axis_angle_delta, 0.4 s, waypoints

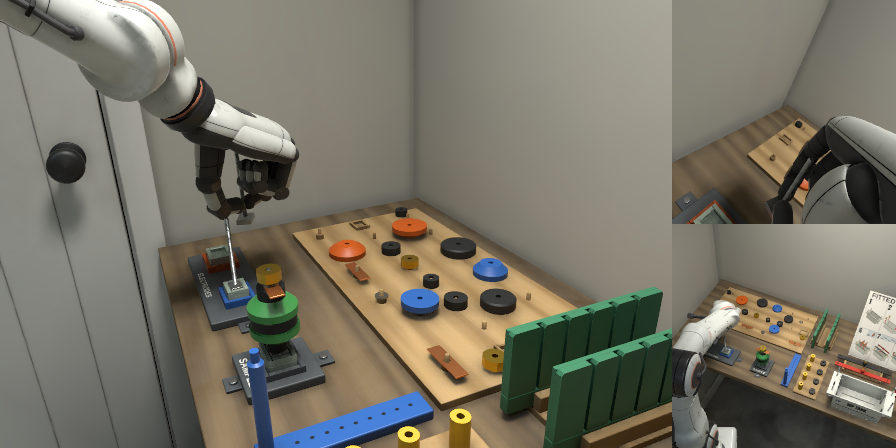R 577 -9 959, 9 21 -97, 99 -10 7, 0, tips 25 54 154, 27 76 156, 10 64 89, -15 61 79, -32 60 72. Camera 155 -610 1228, 65 66 -38, 69 -72 -5

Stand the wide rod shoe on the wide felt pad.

position: -0.5 3.6 -1.4; rotation: 0.02 0.04 1.00 17.8; thumb: 0.1 0.3 -0.1; index: 0.0 -0.3 -0.2; middle: 0.0 0.0 0.0; ring: 0.0 0.0 0.0; little: 0.1 0.0 0.0
